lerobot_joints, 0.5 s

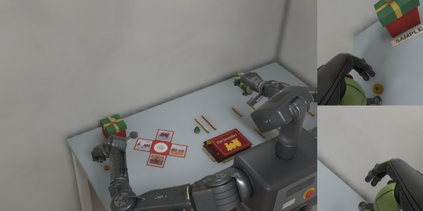R joints 81 69 -87 119 16 -50 71, 570 -286 992, 56 -8 -82, 82 12 55, 40, tips 14 19 125, 24 75 125, 6 75 126, -10 40 66, -21 40 59. L joints 56 53 -57 82 47 -61 41, 600 375 835, 1 0 -100, -98 -21 -1, 40, tips 15 -19 125, 24 -74 126, 6 -74 125, -10 -40 66, -21 -40 59. Torso joints 379. Base. Camera -649 836 2250, 66 -38 -64, -50 -87 0
{"right_j1.pos": 81.0, "right_j2.pos": 69.3, "right_j3.pos": -87.4, "right_j4.pos": 118.9, "right_j5.pos": 16.0, "right_j6.pos": -50.2, "right_j7.pos": 70.5, "right_grip.pos": 42, "right_thumb_x.pos": 14.5, "right_thumb_y.pos": 19.3, "right_thumb_z.pos": 124.9, "right_index_x.pos": 24.1, "right_index_y.pos": 74.6, "right_index_z.pos": 125.3, "right_middle_x.pos": 6.0, "right_middle_y.pos": 74.6, "right_middle_z.pos": 125.5, "right_ring_x.pos": -9.9, "right_ring_y.pos": 40.4, "right_ring_z.pos": 65.7, "right_little_x.pos": -21.1, "right_little_y.pos": 39.5, "right_little_z.pos": 59.2, "left_j1.pos": 55.7, "left_j2.pos": 53.4, "left_j3.pos": -57.3, "left_j4.pos": 82.1, "left_j5.pos": 46.6, "left_j6.pos": -60.8, "left_j7.pos": 41.1, "left_grip.pos": 42, "left_thumb_x.pos": 15.0, "left_thumb_y.pos": -19.3, "left_thumb_z.pos": 124.5, "left_index_x.pos": 23.6, "left_index_y.pos": -74.2, "left_index_z.pos": 125.6, "left_middle_x.pos": 6.2, "left_middle_y.pos": -74.0, "left_middle_z.pos": 125.3, "left_ring_x.pos": -9.8, "left_ring_y.pos": -40.2, "left_ring_z.pos": 66.2, "left_little_x.pos": -20.9, "left_little_y.pos": -39.5, "left_little_z.pos": 59.4, "t1.pos": 379.0, "forward.pos": 0.0, "left.pos": 0.0, "turn_left.pos": 0.0}

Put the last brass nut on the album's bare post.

{"right_j1.pos": 81.0, "right_j2.pos": 69.3, "right_j3.pos": -87.4, "right_j4.pos": 118.9, "right_j5.pos": 16.0, "right_j6.pos": -50.2, "right_j7.pos": 70.5, "right_grip.pos": 42, "right_thumb_x.pos": 14.6, "right_thumb_y.pos": 19.1, "right_thumb_z.pos": 124.9, "right_index_x.pos": 24.0, "right_index_y.pos": 74.4, "right_index_z.pos": 126.0, "right_middle_x.pos": 6.8, "right_middle_y.pos": 74.4, "right_middle_z.pos": 125.5, "right_ring_x.pos": -9.9, "right_ring_y.pos": 40.5, "right_ring_z.pos": 65.5, "right_little_x.pos": -20.9, "right_little_y.pos": 39.6, "right_little_z.pos": 59.3, "left_j1.pos": 55.1, "left_j2.pos": 53.3, "left_j3.pos": -57.4, "left_j4.pos": 81.7, "left_j5.pos": 46.2, "left_j6.pos": -59.9, "left_j7.pos": 41.3, "left_grip.pos": 42, "left_thumb_x.pos": 15.1, "left_thumb_y.pos": -19.1, "left_thumb_z.pos": 124.6, "left_index_x.pos": 23.6, "left_index_y.pos": -74.1, "left_index_z.pos": 125.7, "left_middle_x.pos": 6.1, "left_middle_y.pos": -74.2, "left_middle_z.pos": 125.3, "left_ring_x.pos": -9.8, "left_ring_y.pos": -40.2, "left_ring_z.pos": 66.6, "left_little_x.pos": -21.4, "left_little_y.pos": -39.5, "left_little_z.pos": 58.8, "t1.pos": 379.1, "forward.pos": 0.2, "left.pos": 0.0, "turn_left.pos": 0.0}
